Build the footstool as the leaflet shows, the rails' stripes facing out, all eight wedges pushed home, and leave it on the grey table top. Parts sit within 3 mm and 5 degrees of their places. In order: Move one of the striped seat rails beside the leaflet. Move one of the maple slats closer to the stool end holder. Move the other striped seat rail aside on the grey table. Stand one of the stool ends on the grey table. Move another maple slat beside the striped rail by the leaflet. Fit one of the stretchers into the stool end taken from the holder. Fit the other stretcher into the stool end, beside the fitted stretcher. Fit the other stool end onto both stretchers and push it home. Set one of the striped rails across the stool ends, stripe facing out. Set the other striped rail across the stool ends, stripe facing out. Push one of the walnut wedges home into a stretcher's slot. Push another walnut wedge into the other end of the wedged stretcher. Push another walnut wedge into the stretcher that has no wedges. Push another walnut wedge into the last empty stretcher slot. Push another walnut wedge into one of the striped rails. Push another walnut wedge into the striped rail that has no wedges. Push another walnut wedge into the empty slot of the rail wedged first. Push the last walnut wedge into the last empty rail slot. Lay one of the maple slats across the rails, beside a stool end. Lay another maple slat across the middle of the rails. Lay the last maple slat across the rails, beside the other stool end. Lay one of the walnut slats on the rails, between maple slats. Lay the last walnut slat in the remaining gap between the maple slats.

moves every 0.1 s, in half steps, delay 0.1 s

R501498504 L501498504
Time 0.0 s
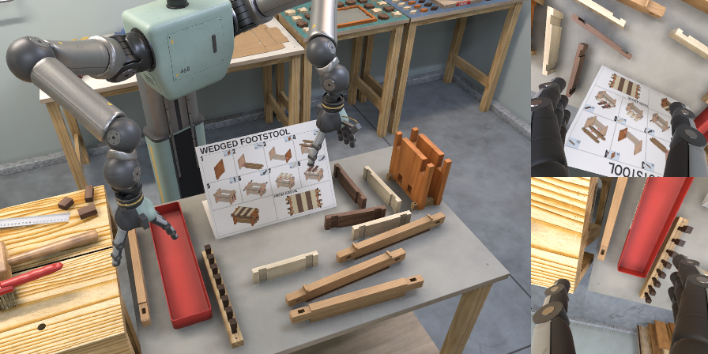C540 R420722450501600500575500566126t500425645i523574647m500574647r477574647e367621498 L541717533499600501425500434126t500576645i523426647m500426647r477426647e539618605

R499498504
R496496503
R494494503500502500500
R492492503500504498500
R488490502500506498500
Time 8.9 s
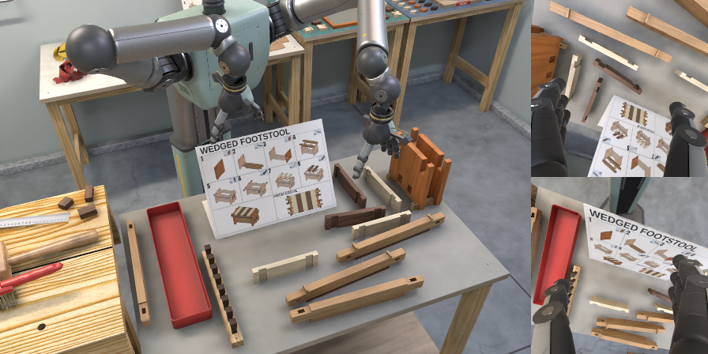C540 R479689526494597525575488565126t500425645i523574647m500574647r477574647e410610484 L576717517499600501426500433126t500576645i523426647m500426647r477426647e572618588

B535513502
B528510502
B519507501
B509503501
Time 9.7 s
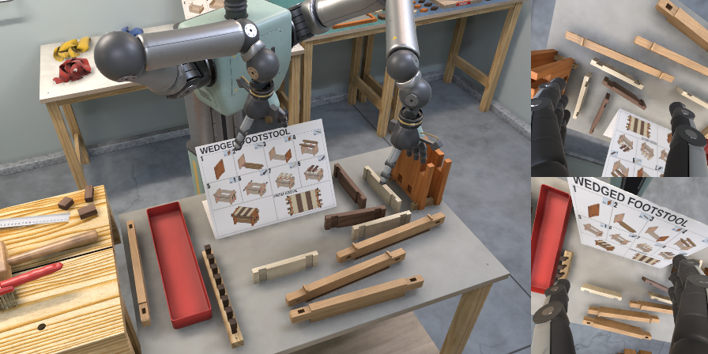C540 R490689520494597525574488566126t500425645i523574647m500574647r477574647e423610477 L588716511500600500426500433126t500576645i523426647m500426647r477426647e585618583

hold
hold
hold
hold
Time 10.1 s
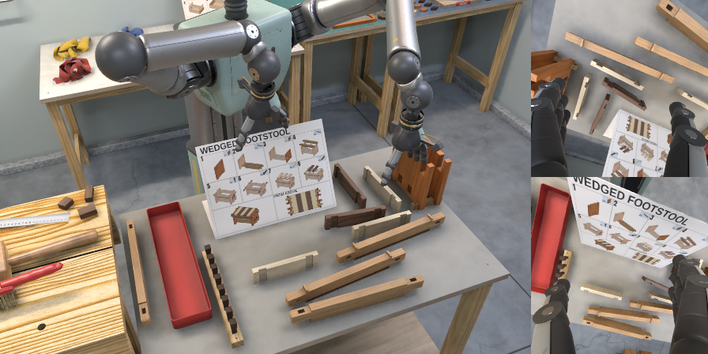C540 R492689519493597525574488566126t500425645i523574647m500574647r477574647e424610477 L589717511499600501426500433126t500576645i523426647m500426647r477426647e585618582

hold
R509512493500496498500t500501500i500499500m500499500r500499500
R525526480500490498500t500504500i500496500m500496500r500496500
R534534472497488496500t500508500i500492500m500492500r500492500
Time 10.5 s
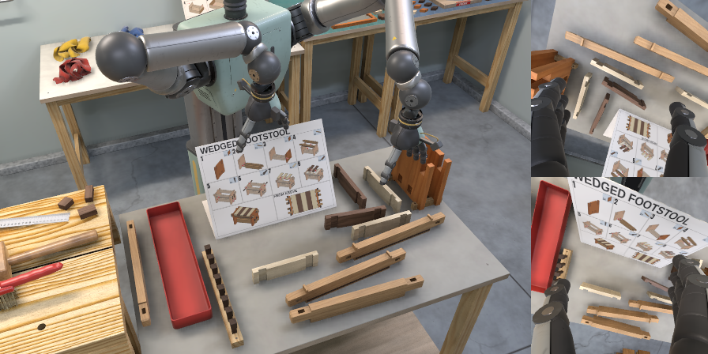C540 R492691518494597525573488567126t500425645i523573647m500573647r477573647e424610476 L588717511500600500426500433126t500576645i523426647m500426647r477426647e585618583

R538536472497486494500t500510500i500491500m500491500r500491500
R540540469497482494500t500510500i500490500m500490500r500490500
R541546465497478494500t500508500i500490500m500490500r500490500e550508496
R545548463497474492500t500507499i500489499m500489499r500489499e552508498
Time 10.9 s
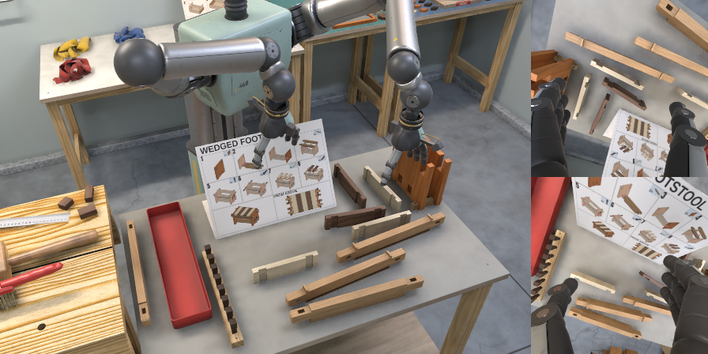C540 R502701510493597522562486577104t500438646i523560647m500560647r477560647e436613474 L588717511499600501426500433126t500576645i523426647m500426647r477426647e585618583

R547548462496472490500t500506499i500489499m500489499r500489499
R547548462494470491500t500506500i500489500m500489500r500489500
R547548462495470493500t500507499i500490500m500490500r500490500
R549550462495468493500t500508499i500489500m500489500r500489500
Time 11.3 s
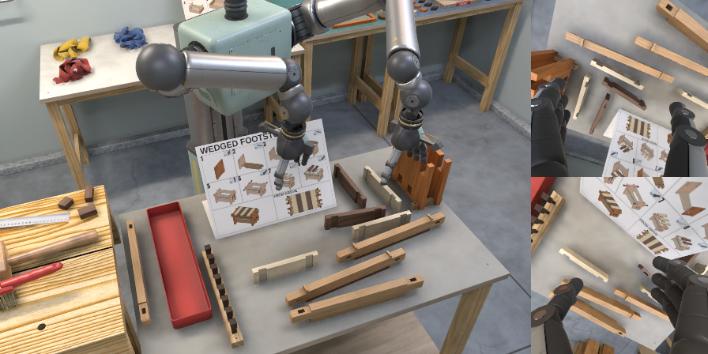C540 R511710502494598519545486588087t500443645i523548646m500548646r477548646e444615473 L588717511499600501426500433126t500576645i523426647m500426647r477426647e585618583

R547550462494466491500t500509500i500489500m500489500r500489500
R547550462494466491500t500510500i500488500m500488500r500488500e551516504
R545548463495468493500t500510500i500494500m500494500r500494500e554516508
R544548461495466493500t500510500i500495500m500495500r500495500e554520508
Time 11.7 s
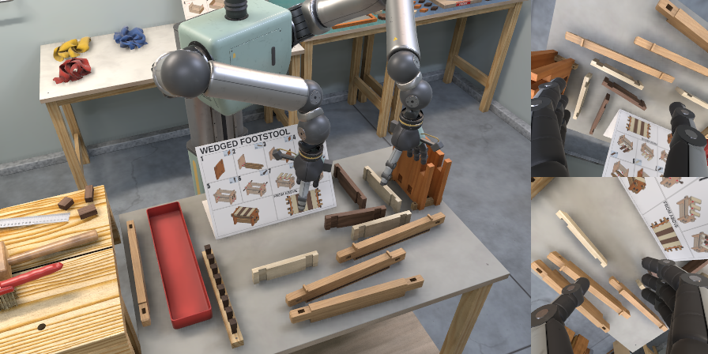C540 R522722493495599514521487597064t500453645i523535646m500535646r477535646e455619474 L588717511499600501426500433126t500576645i523426647m500426647r477426647e585618583

R546550460495466493500t500510500i500496500m500496500r500496500e554528506
R549550462495466493500t500511500e553542502
R545550463495468495500t500504500e551550500
R545552463495470495500t500513498i500492499m500492499r500492499e548560498
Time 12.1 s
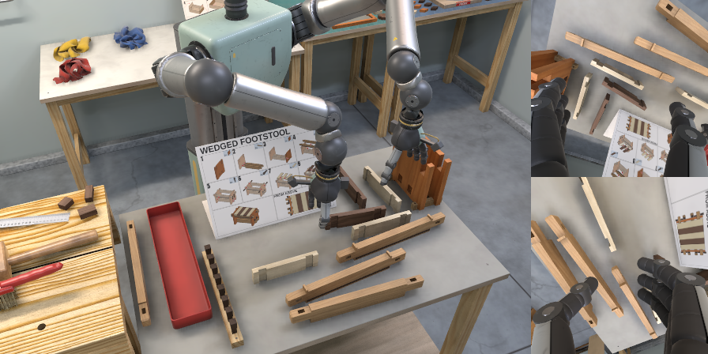C540 R533733484496599510495490599049t500464645i523531647m500531647r477531647e466625475 L588717511499600500426500433126t500576645i523426647m500426647r477426647e585618583

R545552465495472495500t500502500i500499500m500499500r500499500e547552505
R543552465495472495500t500504500i500499500m500499500r500499500e548548511
R541552465493472495500t500499501i500503501m500503501r500503501e546554511
R538550470495478497500i500502500m500502500r500502500e542560510
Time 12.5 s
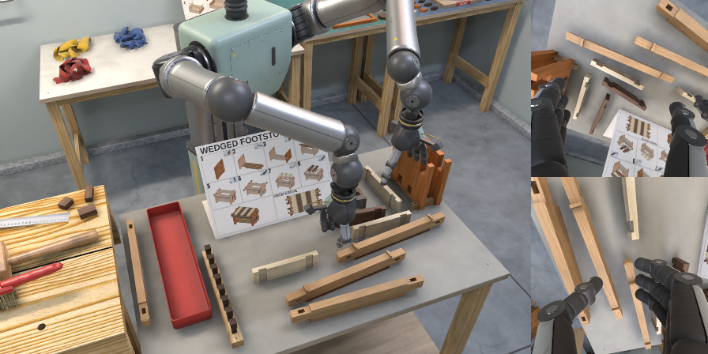C540 R544746474498600506471494595041t500469645i523528646m500528646r477528646e479639476 L588717511499600500426500433126t500576645i523426647m500426647r477426647e585618583

R532548475495482497500e538562510
R523544480498486498500i500501500m500501500r500501500
R516544485498490498500
R511538490498492498500
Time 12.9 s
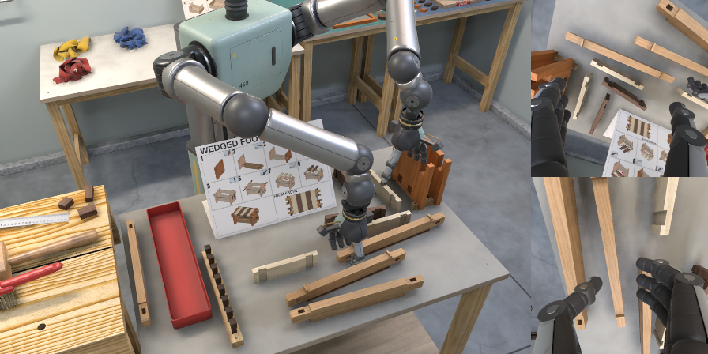C540 R550757468498600504460495592043t500468645i523530647m500530647r477530647e485649478 L588717511499600501426500433126t500576645i523426647m500426647r477426647e585618583

R506534497498494498500
R502520500e509528505
hold
hold
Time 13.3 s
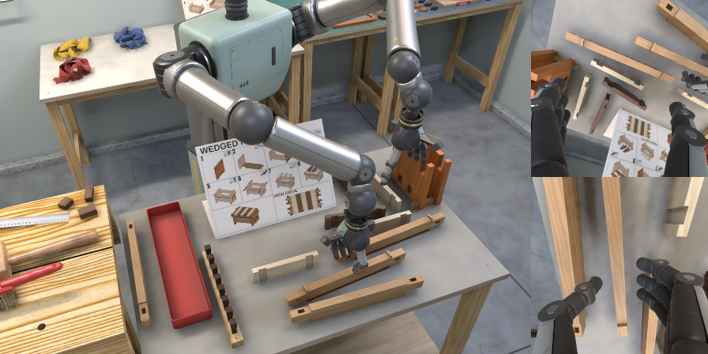C540 R551762468498600503458496591044t500468645i523530647m500530647r477530647e487654478 L588717511499600500426500433126t500576645i523426647m500426647r477426647e585618583

hold
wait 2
R496498501
hold
hold
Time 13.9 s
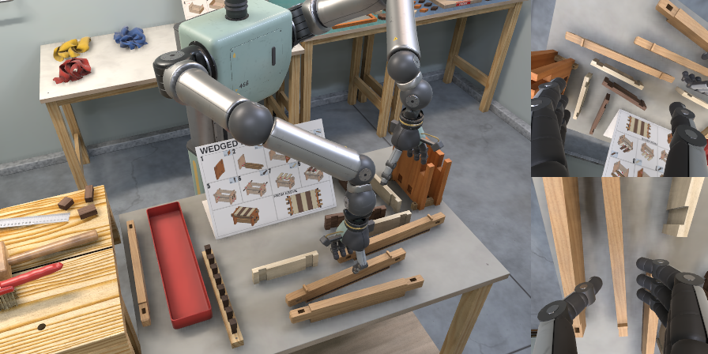C540 R551762468498600503458497591044t500468645i523530647m500530647r477530647e486653478 L588717511499600500426500433126t500576645i523426647m500426647r477426647e585618583

hold
R500524502t500504500i500496500m500496500r500496500
R504550501502502500500t500506500i500495500m500495500r500495500
R502558502i500495500m500495500r500495500
R500548500t500508498i500496499m500496499r500496499e507552509
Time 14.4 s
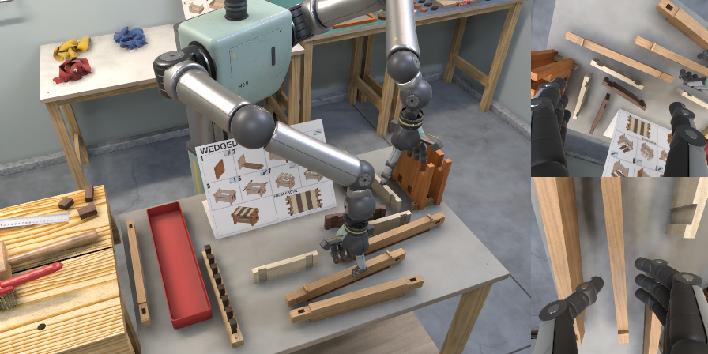C540 R551767468498600504458496591038t500471645i523527647m500527647r477527647e488658479 L588717511499600500426500433126t500576645i523426647m500426647r477426647e585618583

R498534502t500502500i500499500m500499500r500499500e505542505 Le499504492
R496520503t500505499i500498500m500498500r500498500
R498508500t500513496i500493499m500493499r500493499
R497510505t500502500i500498500m500498500r500498500
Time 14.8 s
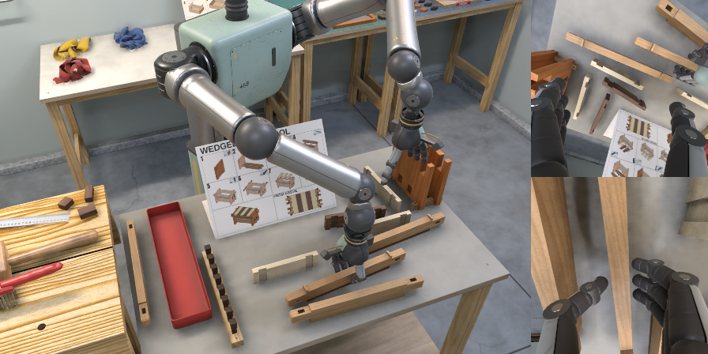C540 R551776467498600504459496591029t500477644i523524646m500524646r477524646e489666481 L588717511499600500426500433126t500576645i523426647m500426647r477426647e585618583

Rt500502501i500496500m500496500r500496500
R496498503500500498500t500495502i500497501m500497501r500497501
R496498503i500496500m500496500r500496500
Ri500495500m500495500r500495500
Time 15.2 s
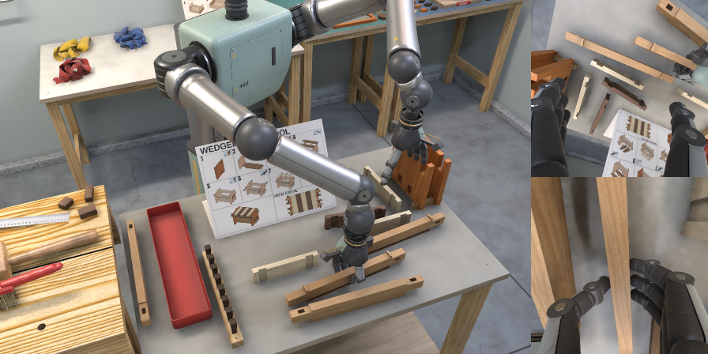C540 R551777467499600504459496591022t500480644i523519646m500519646r477519646e489666480 L589717511499600501426500433126t500576645i523426647m500426647r477426647e585618583

Rt500506498i500497499m500497499r500497499
Rt500519493i500492497m500492497r500492497
Rt500529486i500487494m500487494r500487494
Rt500529485i500485494m500485494r500485494
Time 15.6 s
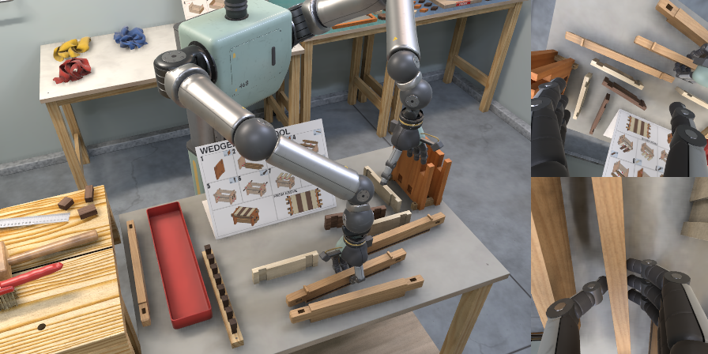C540 R551777467499600504459496591018t500481644i523516646m500516646r477516646e489666480 L588717511499600500426500433126t500576645i523426647m500426647r477426647e585618583

Ri500484494m500484494r500484494
Rt500527487
Rt500526487
hold
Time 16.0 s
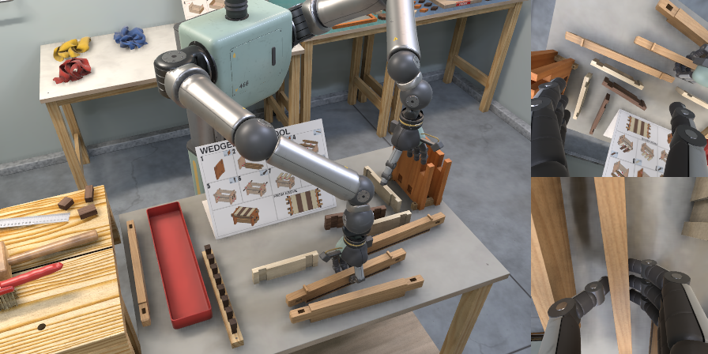C540 R551777467499600504459496591016t500482644i523516646m500516646r477516646e489666480 L588717511499600501426500433126t500576645i523426647m500426647r477426647e585618583

R498492502
R496468503
R493440507
R480420525t500525488m500485494r500485494
R466418552
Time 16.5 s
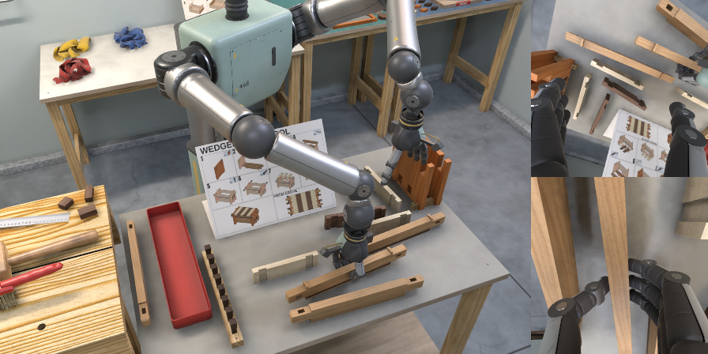C540 R551771468500600504459496591016t500482644i523516646m500516646r477516646e487662478 L589717511499600501426500433126t500576645i523426647m500426647r477426647e585618583

R451428573500504502500
R441446588500506502500e460464478
R436464595i500485494e465472483
R434478597500506502500
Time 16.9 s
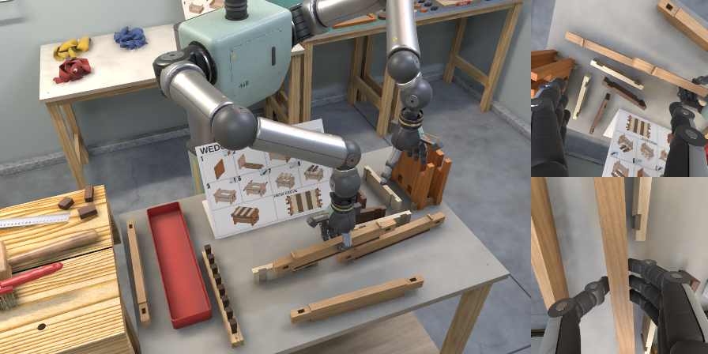C540 R542756482499600503461497592016t500482644i523516646m500516646r477516646e476651472 L588717511499600501426500433126t500576645i523426647m500426647r477426647e585618583

R433492600500506502500
R437500599500506500500
R435516599500506502500
R438530593500504502500e515524504
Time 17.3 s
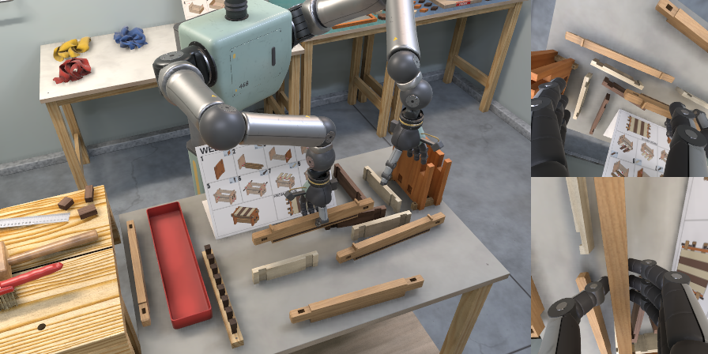C540 R527754506500600503465497594016t500482644i523516646m500516646r477516646e472651470 L588717511499600500426500433126t500576645i523426647m500426647r477426647e585618583

R450546579
R463554559
R477558536
R488550514
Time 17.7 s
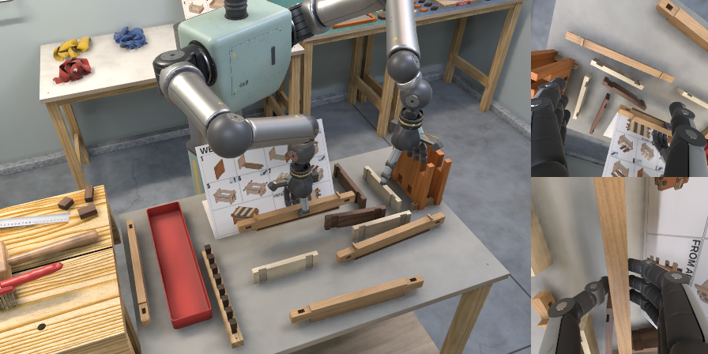C540 R518764521499600503466497594016t500482644i523516646m500516646r477516646e475657471 L588717511499600501426500433126t500576645i523426647m500426647r477426647e585618583

R494528503
hold
R498498502
hold
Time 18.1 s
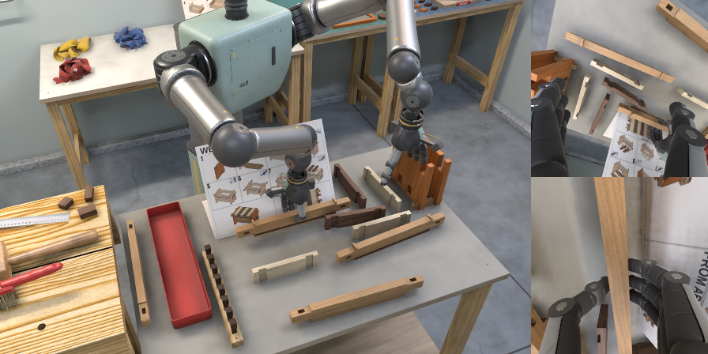C540 R516771522499600503466497594016t500482644i523516646m500516646r477516646e476663472 L588717511499600501426500433126t500576645i523426647m500426647r477426647e585618583

hold
hold
hold
R500498500
hold
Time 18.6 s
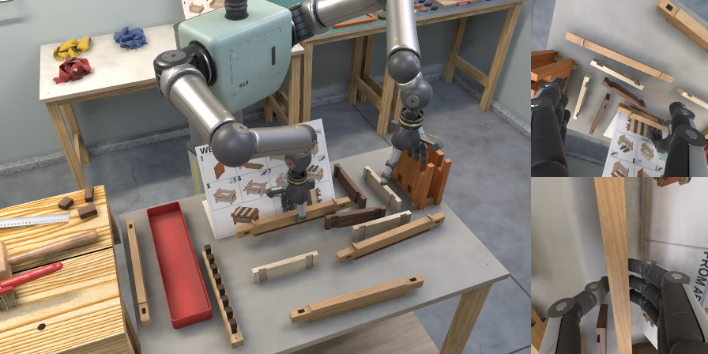C540 R516771522499600503466497594016t500482644i523516646m500516646r477516646e476663472 L588717511499600500426500433126t500576645i523426647m500426647r477426647e585618583

hold
R501508504500502498500
R503520504t500524489
R500522502500502498500
